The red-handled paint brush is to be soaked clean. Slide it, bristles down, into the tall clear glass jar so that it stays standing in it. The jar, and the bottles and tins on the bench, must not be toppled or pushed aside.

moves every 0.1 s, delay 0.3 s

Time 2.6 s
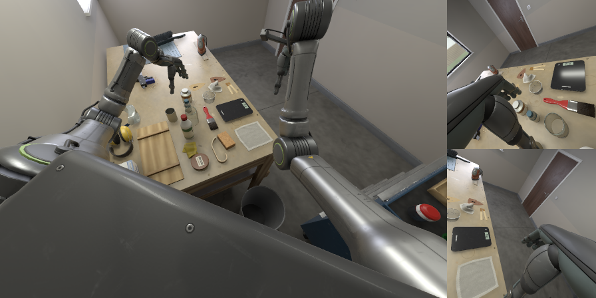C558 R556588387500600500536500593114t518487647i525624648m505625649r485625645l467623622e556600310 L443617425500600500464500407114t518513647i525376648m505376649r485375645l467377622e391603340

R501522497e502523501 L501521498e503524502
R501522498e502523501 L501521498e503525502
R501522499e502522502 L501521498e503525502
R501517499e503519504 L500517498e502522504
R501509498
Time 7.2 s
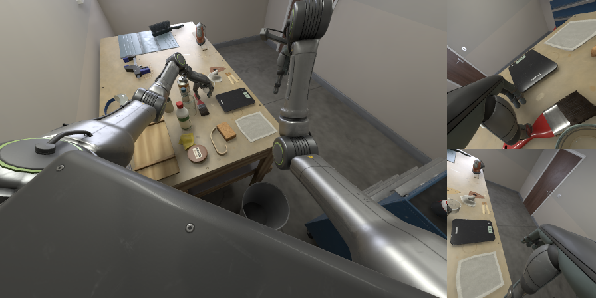C558 R556588387500600500536500593114t518487647i525624648m505625649r485625645l467623622e555599309 L469654448500600500407500463044t518475648i528413649m508413649r488452579l474454571e431597358

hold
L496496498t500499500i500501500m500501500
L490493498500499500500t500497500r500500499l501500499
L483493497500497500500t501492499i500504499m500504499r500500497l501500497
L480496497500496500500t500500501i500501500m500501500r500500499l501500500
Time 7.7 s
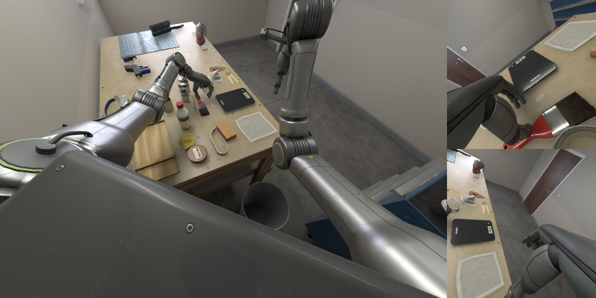C558 R556588387500600500536500593114t518487647i525624648m505625649r485625645l467623622e555599310 L470654447500600500407500463044t518475648i528413649m508413649r488452579l474454571e431598358

L482501497t500502500r500500501l500500501
L488504498500498501500
L493504498m500499500
hold
hold
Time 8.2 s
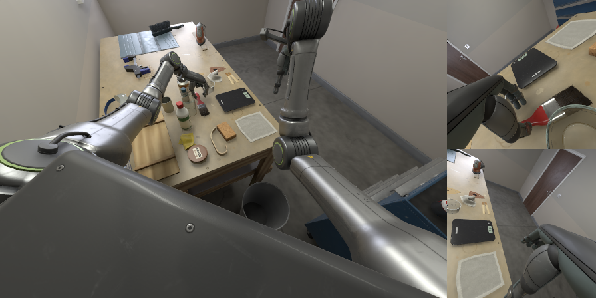C558 R556588387500600500536500593114t518487647i525624648m505625649r485625645l467623622e555599310 L463653447500600500409500459039t518473648i528415649m508415649r488452578l475454571e426599357

hold
hold
L501499498
L501502498
L501504497501499499500
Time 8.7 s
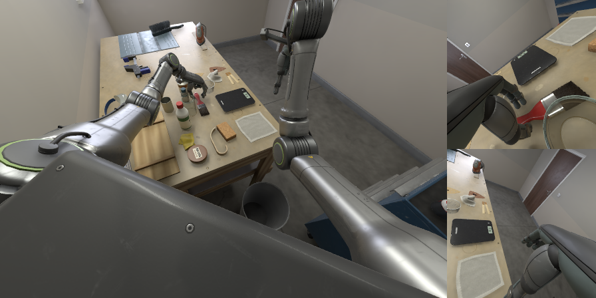C558 R556588387500600500536500593114t518487647i525624648m505625649r485625645l467623622e555600310 L461654447499600500409499458041t518474648i528415649m508414649r488452579l475454571e425599356

L501505497
L501505497
L501505498
L501505498
L501504498
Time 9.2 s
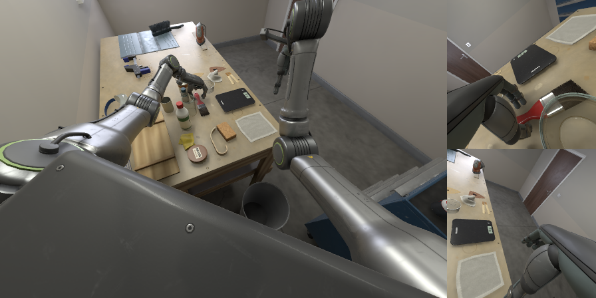C558 R556588387500600500536500593114t518487647i525624648m505625649r485625645l467623622e555600309 L461656447500600500409500458041t518474648i528415649m508414649r488452579l475454571e425600356

L501504498
L500505497
L500505497
L500505497
L501498497
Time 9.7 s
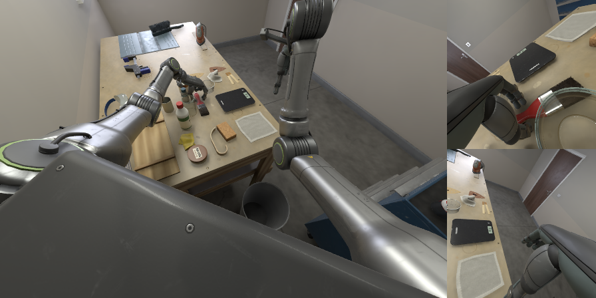C558 R556588387500600500536500593114t518487647i525624648m505625649r485625645l467623622e555599309 L461659447500600500409500458041t518474648i528415649m508414649r488452579l475454571e426600356

hold
Lt500501501i500499500
L500498498
hold
hold
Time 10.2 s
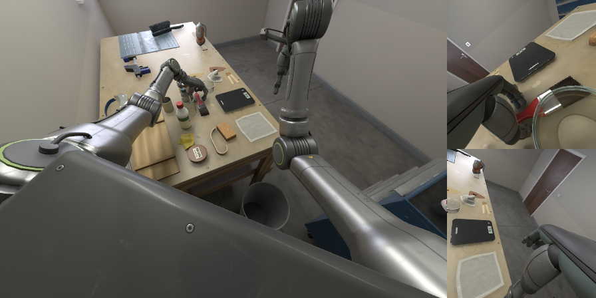C558 R556588387500600500536500593114t518487647i525624648m505625649r485625645l467623622e555600310 L461660447500600500409500458041t518474648i528415649m508414649r488452579l475454571e426600356

hold
L500500498t499498500i500501500m500501500
Lt500494500i500505500m500505500
hold
L501500498t499494499i500505500m500505500
Lt499494499i500505500m500505500
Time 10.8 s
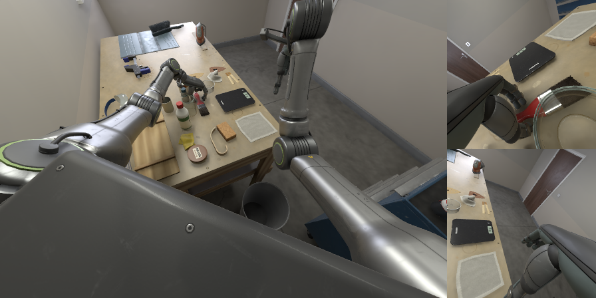C558 R556588387500600500536500593114t518487647i525624648m505625649r485625645l467623622e555600310 L461660447500600500409500458040t518473648i528415649m508415649r488452579l475454571e426600356

Li500505500m500505500
Lt500496500i500505500m500505500
Lt500496500i500505500m500505500
Lt500495500i500505500m500505500
Lt500495500i500505500m500505500
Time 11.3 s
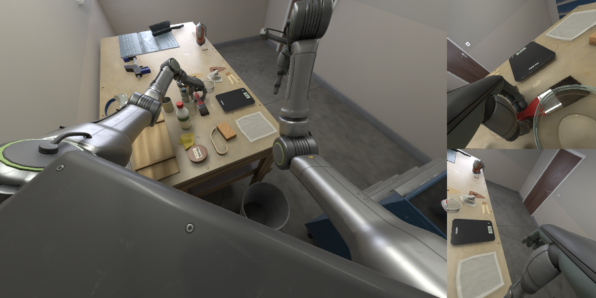C558 R556588387500600500536500593114t518487647i525624648m505625649r485625645l467623622e555600310 L461660447500600500409500458026t518467648i528423649m508424649r488452579l475454571e426600356

Lt500499500i500505500m500500499
Lt500493498i500502499m500502499r500500499
Lt501485496i499505498m500506498r500500497l500499497
Lt502477493i498508497m499510497r500500496l501500497
Lt502477493i498509497m499510496l501499497
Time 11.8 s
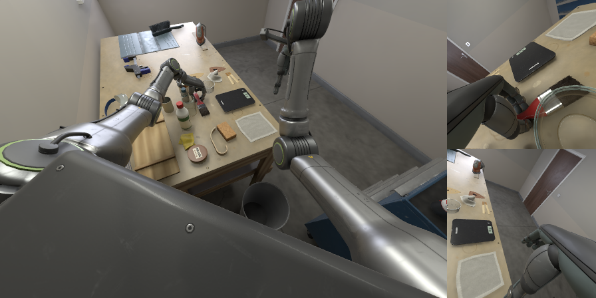C558 R556588387500600500536500593114t518487647i525624648m505625649r485625645l467623622e555600310 L461660447500600500409500458020t518467649i528429650m508428649r488452579l475454571e426600356

Lt502477493i498510496m499511495r500500497l501499497
Lr500500497l501499497
Lr500500497l500500497
Li499510497r500499497l500500497
Lr500499497
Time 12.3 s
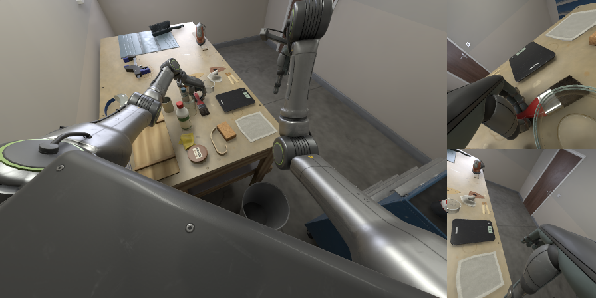C558 R556588387500600500536500593114t518487647i525624648m505625649r485625645l467623622e555600310 L461660447500600501409500458017t518464648i528429649m507429649r488452574l475452566e426600356

L502498497r500499497l500499497
L504489498502498503500
L507479498504495507500r499499498
L510466498507493511500l500499499
L511459497508491513500
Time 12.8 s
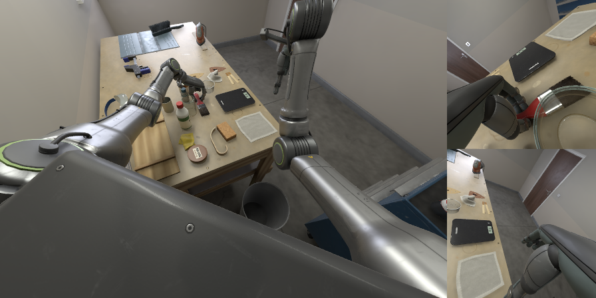C558 R556588387500600500536500593114t518487647i525624648m505625649r485625645l467623622e555600310 L461660447500600500409500458017t518464648i528429649m507429649r489451569l475452563e426600356

L510455496509489515500r500498499
L509455494509489516500
L507457492509489516500
L506458491509489517500
L504459489509488517500
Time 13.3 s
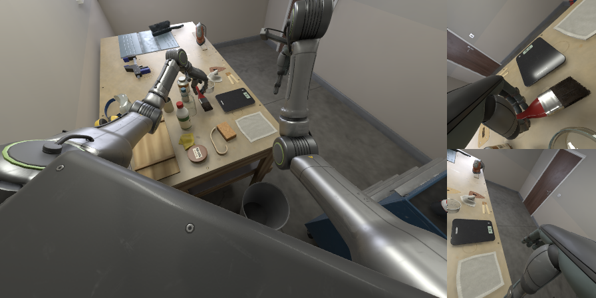C558 R556588387500600500536500593114t518487647i525624648m505625649r485625645l467623622e555599310 L464646447483598509416491447017t518464648i528429649m507429649r488450567l474450561e425606352

L503461488509488517500
L501463486509488517500
L500465485509489517500
L498466485509489518500
L498468484509489518500
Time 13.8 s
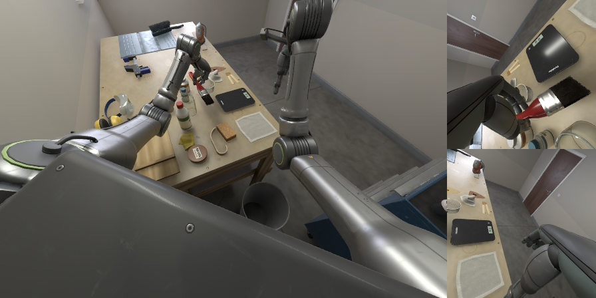C558 R556588387500600500536500593114t518487647i525624648m505625649r485625645l467623622e555599310 L464626444454587518433479429017t518464648i528429649m507429649r488449567l474450561e433609351

L497470484509488518500
L497473483509488518500
L496475483509488518500
L495478483508489518500
L494480483508489518500
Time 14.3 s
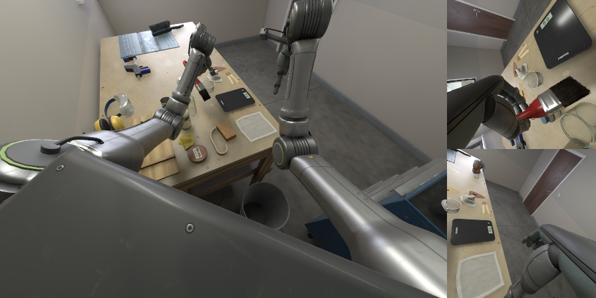C558 R555588387500600500536500593114t518487647i525624648m505625649r485625645l467623622e555599310 L462611437430569519453476415017t518464648i528429649m507429649r488449567l474450561e446612350

L494482484508489518500
L494484485509488518500
L495486486509488518500
L495490486509488518500
L495492487509489519500
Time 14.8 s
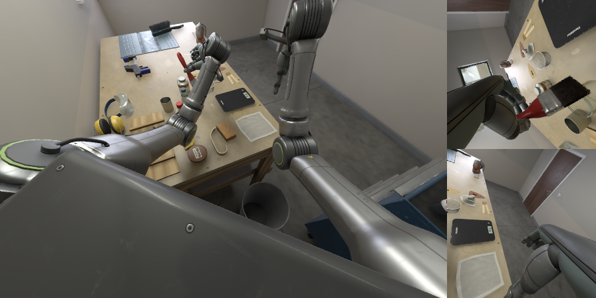C558 R555588387500600500536500593114t518487647i525624648m505625649r485625645l467623622e555599310 L458602431414549514473479406017t518464648i528429649m507429649r488449567l474450561e458617345

L495494489509489518500
L496496491509489518500
L496499492509489518500
L497502493509489517500
L498503495508490515500
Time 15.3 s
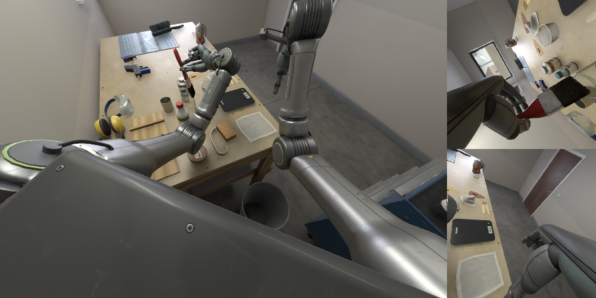C558 R555588387500600500536500593114t518487647i525624648m505625649r485625645l467623622e555599310 L455596424402520501497491400017t518464648i528429649m507429649r488449567l474450561e466621339

L499504497507492512500
L500503498504495508500
hold
hold
hold
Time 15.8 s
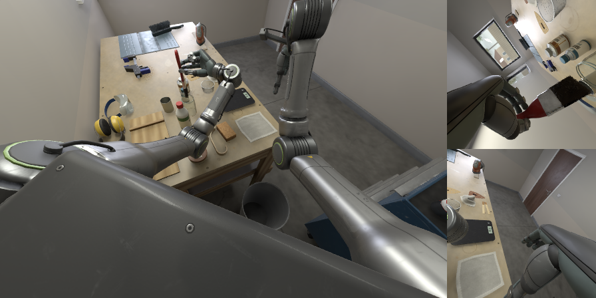C558 R555588387500600500536500593114t518487647i525624648m505625649r485625645l467623622e555599310 L453596422401499487513504401017t518464648i528429649m507429649r488449567l474450561e470623335

L500503499499500498500
L499509500499499497500
L499516501499499497500
L499522500
L500528499
L501533498
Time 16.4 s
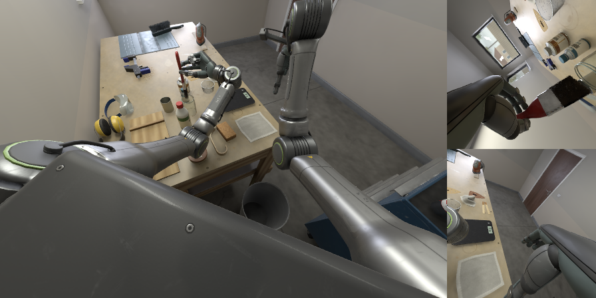C558 R555588387500600500536500593114t518487647i525624648m505625649r485625645l467623622e555599310 L453598422401497485515505401017t518464648i528429649m507429649r488449567l474450561e470623336

L501535498
L500536498
L500535498
L500533498
L500526498
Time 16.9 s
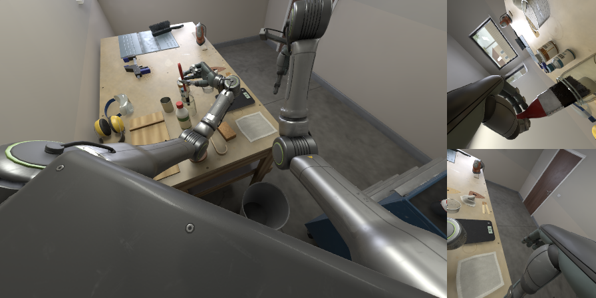C558 R555588387500600500536500593114t518487647i525624648m505625649r485625645l467623622e555599310 L453612423401499484516504401017t518464648i528429649m507429649r488449567l474450561e469626333

L500517498
L501507498
hold
L501499498
hold
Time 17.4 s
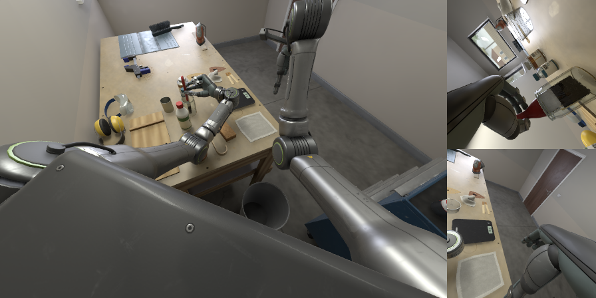C558 R555588387500600500536500593114t518487647i525624648m505625649r485625645l467623622e555599310 L453625423401499484516504401017t518464648i528429649m507429649r488449567l474450561e470628331

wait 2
Lt502483495i499508497m500508496
L501498498t501494499i500503499m500503499
L502498499t500501500i500499500m499500500
Lm499499500
L502498499i500499500m500499500
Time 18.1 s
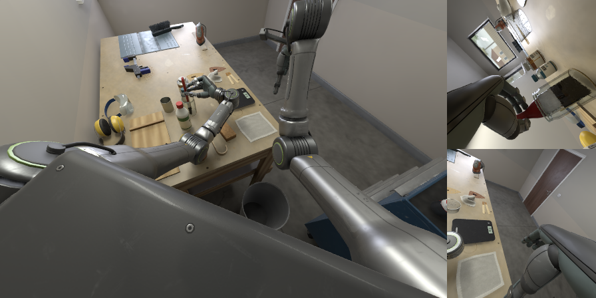C558 R555588387500600500536500593114t518487647i525624648m505625649r485625645l467623622e555599310 L453627423401499484516504401017t518464648i528429649m508429649r488449567l474450561e470628331

L503497498t500500499i500499500m500499500
L508492499t500502500i500497500m500497500
L515485500t500506500i500492500m500492500r500501502l500502502
L525475502t500509500i500489500m500489499r500504504l500501504
L533465503t500510500i500488500m500489500r500502507l501503504
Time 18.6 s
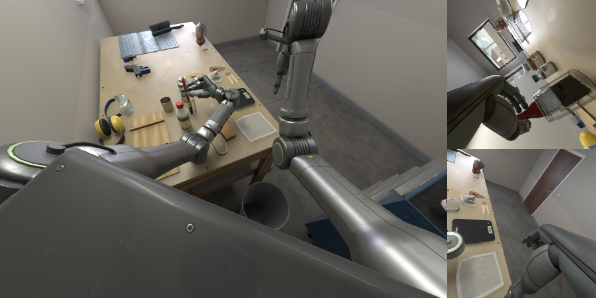C558 R555588387500600500536500593114t518487647i525624648m505625649r485625645l467623622e555599310 L454626423401499484516504401022t518467648i528427649m507426649r488449567l474450561e470627331

L537458504t500510500i500489500m500490500r500501504l501501505
L536456504i500492500m500492500r500500503
L530460503t500503500r500500502l500500504
L522466502m500498500r500500502l500500502
L512479500r500500502l500500502
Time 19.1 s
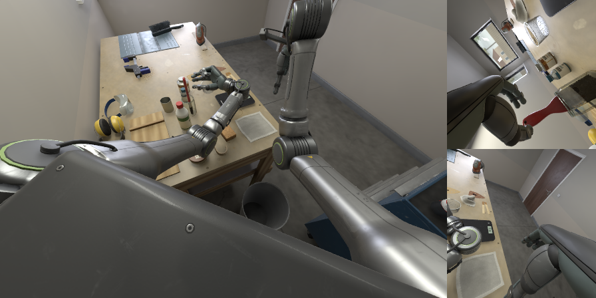C558 R555588387500600500536500593114t518487647i525624648m505625649r485625645l467623622e555599310 L464615424401499484515504401048t518478648i528413649m507412649r488452573l474453566e478620335

L505489499r500500502l501500502
Lr500500503
hold
hold
hold
